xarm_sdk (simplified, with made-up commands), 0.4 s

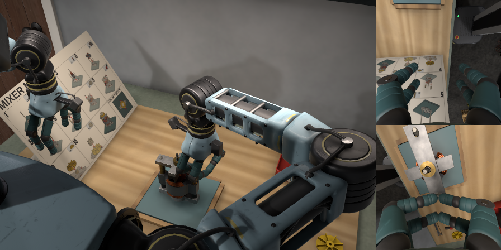R 447 -143 144, 0 0 -100, 94 -34 0, 1, tips 19 -9 108, 19 8 108, -19 6 107, -19 -6 108. L 391 193 215, 1 0 -100, -100 6 -1, 74, tips 18 45 131, 19 -45 131, -19 -45 131, -19 45 131. Base. Camera -116 -324 780, 72 27 -64, 34 -94 -1
right.set_servo_cartesian([446.9, -142.6, 144.1, 179.8, -0.1, 70.1])
right.set_gripper_position(5)
right.move_thumb(18.6, -8.6, 108.4)
right.move_index(18.6, 8.2, 108.4)
right.move_middle(-18.6, 6.3, 107.4)
right.move_ring(-18.6, -6.1, 107.7)
left.set_servo_cartesian([390.8, 193.2, 215.0, -179.7, -0.2, -93.2])
left.set_gripper_position(565)
left.move_thumb(18.4, 45.2, 131.0)
left.move_index(18.6, -45.2, 131.0)
left.move_middle(-18.6, -45.0, 131.0)
left.move_ring(-18.6, 45.1, 131.0)
base.move(0.0, 0.0, 0.0)

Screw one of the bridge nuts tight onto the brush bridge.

right.set_servo_cartesian([435.2, -132.0, 142.6, 180.1, 0.2, 21.2])
right.set_gripper_position(0)
right.move_thumb(18.6, -4.1, 105.9)
right.move_index(18.6, 1.3, 104.3)
right.move_middle(-18.6, 0.9, 103.4)
right.move_ring(-18.6, -0.1, 103.7)
left.set_servo_cartesian([391.3, 193.2, 215.0, -179.7, -0.3, -93.2])
left.set_gripper_position(568)
left.move_thumb(18.2, 45.6, 130.5)
left.move_index(18.6, -45.5, 131.0)
left.move_middle(-18.6, -45.0, 130.9)
base.move(-0.1, -0.2, 0.0)
